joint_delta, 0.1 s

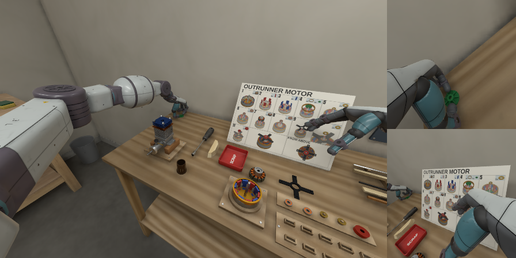R joints -25 123 58 104 129 -30 26, 773 -146 177, -18 65 -74, 97 26 -1, 119, tips 21 -14 152, 30 130 154, 6 130 155. L joints 126 53 -99 58 99 -44 -8, 969 534 -6, 3 1 -100, -98 17 -2, 18, tips 24 -31 133, 26 -84 135, 9 -54 88. Torso joints 291. Base. Head 29 32. Camera 253 42 436, 74 40 -54, 48 -88 0

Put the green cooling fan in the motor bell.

Rt500500500i500500500m500500500 L500500500500500499500485t500497499i501504499m500500498 B500500500 E500500
